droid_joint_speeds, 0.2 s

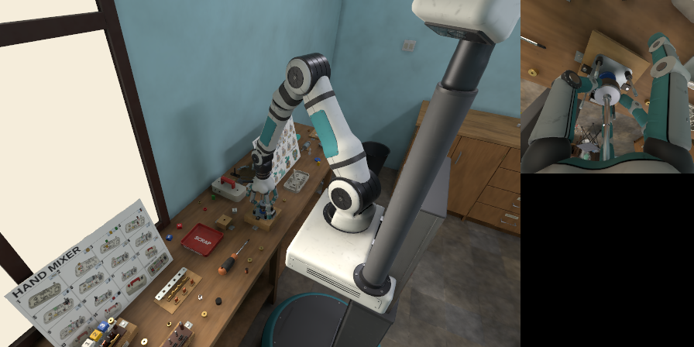R joints 19 32 126 -2 24 100, 434 -133 101, -4 0 -100, -45 -89 2, 39, tips 0 -27 146, 89 -29 145, 16 23 146, -16 22 147, -89 -29 145. Torso joints 742. Base. Camera -15 674 958, 40 -69 -60, -86 -51 2

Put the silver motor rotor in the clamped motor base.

[0.00, 0.07, -0.01, 0.00, -0.05, 0.00, 0.85, 0.000, 0.000, 0.000, 0.000, 0.000, 0.000, 0.000, 0.000, 0.000, 0.000, 0.000, 0.000, 0.000, 0.000, 0.000, 0.000, 0.000, 0.000, 0.00]
